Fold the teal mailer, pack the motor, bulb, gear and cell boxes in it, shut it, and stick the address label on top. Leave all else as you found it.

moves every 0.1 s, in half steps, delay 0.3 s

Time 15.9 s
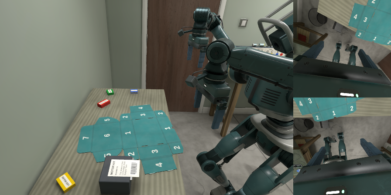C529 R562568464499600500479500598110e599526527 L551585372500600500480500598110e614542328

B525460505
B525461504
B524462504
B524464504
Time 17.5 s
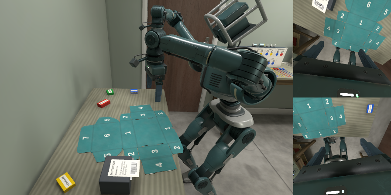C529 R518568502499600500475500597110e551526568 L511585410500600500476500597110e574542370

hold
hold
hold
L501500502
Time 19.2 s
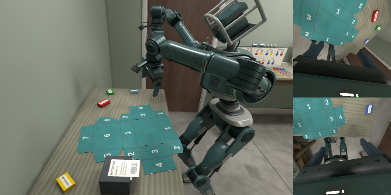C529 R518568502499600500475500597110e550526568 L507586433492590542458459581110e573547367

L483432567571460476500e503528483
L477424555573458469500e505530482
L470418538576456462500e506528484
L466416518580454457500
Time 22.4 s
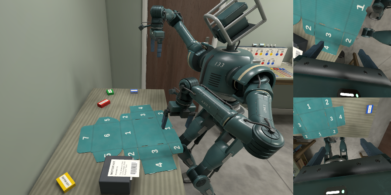C529 R518568502499600500475500597110e550526568 L540628408488599503596511524110e591591349

hold
hold
hold
hold
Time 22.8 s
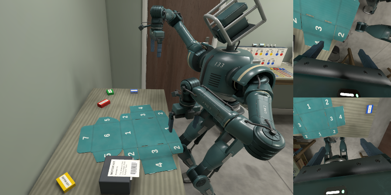C529 R518568502499600500475500597110e550526568 L547629407500600500597500525110e592592348

hold
R502502496497502499500
R507504485492504496500
R514506474487506492500
R517508462481508486500
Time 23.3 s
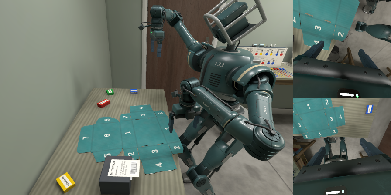C529 R518568502499600500475500597110e550526568 L547629407500600500597500526110e591592349

R525508451475512481500
R533506441470518474500
R541500433467522469500e477526506
R546492425464526462500e475532505
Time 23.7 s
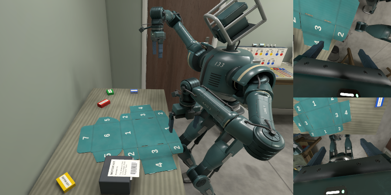C529 R521569496506599489480512597110e549527569 L547629407500600500597500526110e592592349

R550480420460532452500e473536506
R548466418460536442500e474538508
R547448420461540432500e473540511
R540432424463544421500e473544511
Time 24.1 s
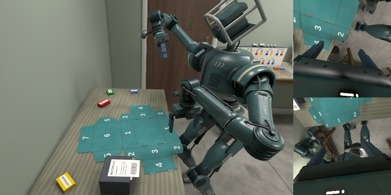C529 R529569481525589463503538592110e544532569 L547629407500600500597500526110e592592349

R527414430465548410500e476550514
R508402441470548399500e479552515
R486394454474546387500e479556515
R460394467477544378500e481562518
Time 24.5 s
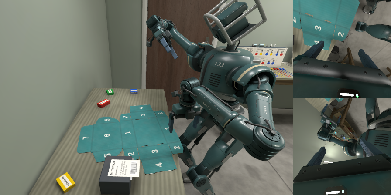C529 R538557465547555431551547572110e539540571 L547629407500600500597500526110e592592349

R432406481480542371500e485560517 L500500500
R407426491483538369500e490558517
R390452498487536371500e490556514
R379486503493534376500e492556513
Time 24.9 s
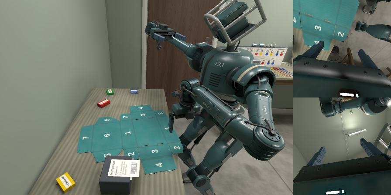C529 R534536456543501410590495543110e535551574 L547629407500600500597500526110e591592349

R379520508496534384500e495548511
R385552509500534393500
R395580506508536405500
R411602508513536413500
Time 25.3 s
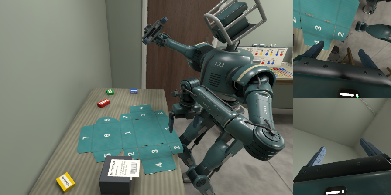C529 R511528456503471404560424525110e533562577 L547629407500600500597500526110e592592349

R429620510519534422500e493536497
R448634516524534428500e494536499
R466642521530532434500e495528496
R483644528534530436500e495528496
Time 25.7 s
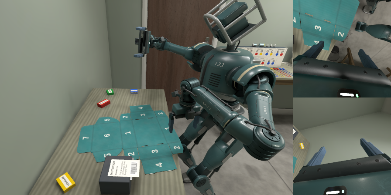C529 R491546457463488408502401512110e532570578 L547629407500600500597500526110e592592349

R502644535536526439500e495528496
R519640542538524442500e497528495
R534632550539522447500e499526498
R544622554540520448500e499520498
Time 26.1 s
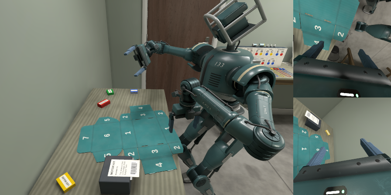C529 R484575462448529420456410496110e531577577 L547629407500600500597500526110e592592349

R552610559539516451500e499522496
R559598561540514456500e498522494
R562584562541512460500e498522497
R562570562538508464500e499520496
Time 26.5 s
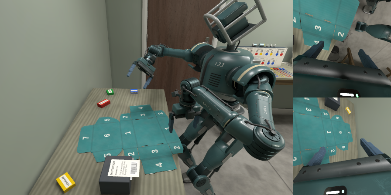C529 R492602473456567441424437485110e531582577 L547629407500600500597500526110e592592349

R561556560536506468500e501520497
R558546560533506470500e502516499
R553536556531504474500e501514497
R547528550529502478500e501514497
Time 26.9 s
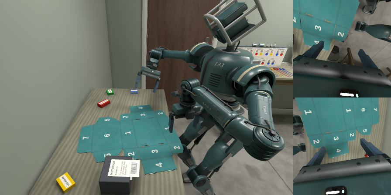C529 R505619485475590466409466478110e531587576 L547629407500600500597500526110e591592349

R540522545526500482500e499512496
R534516540521500485500e502512499
R529510531518500488500e500508500
R521506524513500491500e499506496
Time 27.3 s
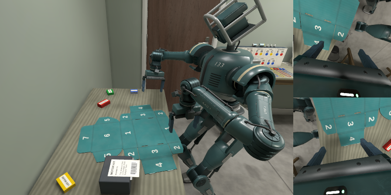C529 R515626497491599487404487475110e531590576 L547629407500600500597500526110e592592349

R516504516510500493500
R508502509
hold
R500500500502500499500
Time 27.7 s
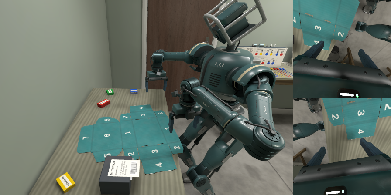C529 R521628503499600498403498474110e531592576 L547629407500600500597500526110e592592349

hold
hold
R475510464500502500500e477492470 L508510529501502497482e482488505
R449518426e455494431 L515520558499504496463e460494515
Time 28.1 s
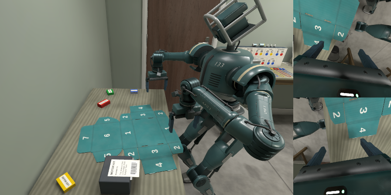C529 R522629504500600500403500475110e531592576 L547629407500600500597500526110e591592349

R436522406500504500500 L517526571501504494500e447508529
R436522406498504501500 L518526572501504494460
R436522406498504501500 L521526573501504494465
R437524405498504501500 L520526571501504494460e448514538
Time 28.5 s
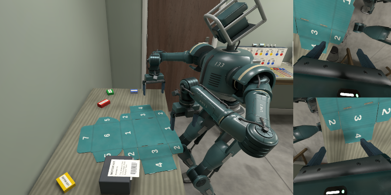C529 R515631494500600501403501476110e526592569 L549631414502600500597498524095e588591350

R437524405498504501500 L517530568503504493466e452512540
R436526406 L516536562502504496467
R439536411499504503500 L513550551502504496500
R447552420 L510562536
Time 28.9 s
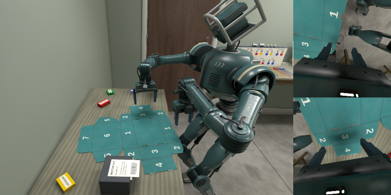C529 R502636474501600500402501479110e519594549 L553637429506600500598494521059e576595358

R465578449498502501500 L506570520
R483594475 L503572508
R495578493 L500556500
R499546498 L499536498
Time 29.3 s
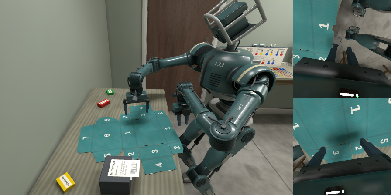C529 R490644457500600500402500481110e517595529 L556648439509600501598491519030e570601365

R500526500 L499524498
R500522500 L500520500
R500518500 L500512500
hold
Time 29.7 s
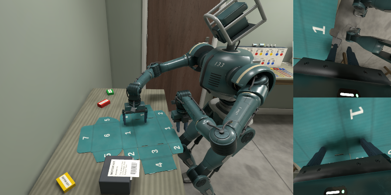C529 R489658455500600500402500481110e518602525 L556659439508600501598491519030e572607366

hold
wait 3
L496500498
hold
hold
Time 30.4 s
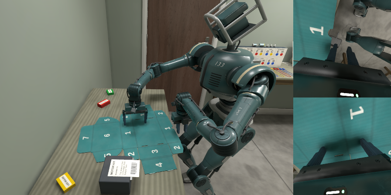C529 R489658455499600499402499481110e519603525 L556661440508600501598492519030e573608366

hold
L497506499
L497510499
hold
L500504500
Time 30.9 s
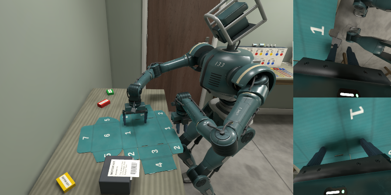C529 R489658455499600499402499481110e519603525 L556661439508600501598492519030e573608366

hold
hold
R500528500 L492504498
R501538502 L485508496
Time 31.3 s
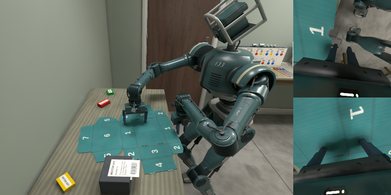C529 R489658455499600499402499481110e519603525 L556662439508600501598492519030e573608366

R503540501 L479508495499500506500
L477502494497500509500
R506540501 L479480495498500511500
L477458494498500511500
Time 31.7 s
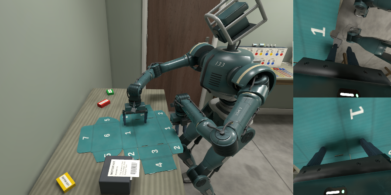C529 R489658455499600499402499481110e519603524 L554663439508600501598492519030e573609366

L471450496
R508540502 L468452495
L461456495
L454460493502500503521
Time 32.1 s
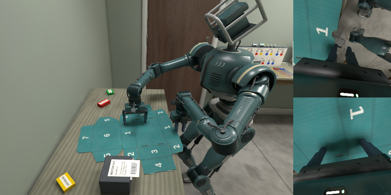C529 R489658455499600499402499482110e519603524 L552658438502600499598499519029e572607366

L446466491
L437474490499498503527
L429494488
L433510487
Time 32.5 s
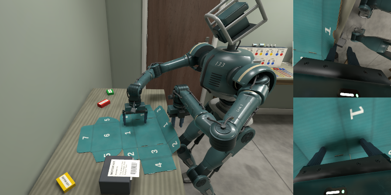C529 R489658455499600499402499482110e519603524 L547649437501600500598499518038e570602366

L438524487
L443534488
L463528492
L485512496
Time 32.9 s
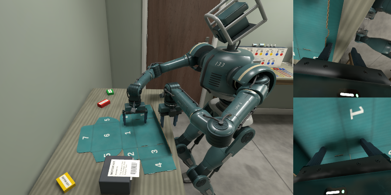C529 R489658455499600499402499482110e519603524 L534647435500600499598500519060e567599368

L504488499
L518466502e500478490
L525446505
L525444505
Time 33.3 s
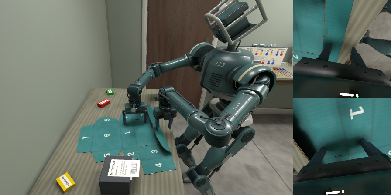C529 R489658455499600499402499482110e519603524 L529651434500600499598500519059e566601369

L519460504
L514486503
L510526500
L504556499500500500470
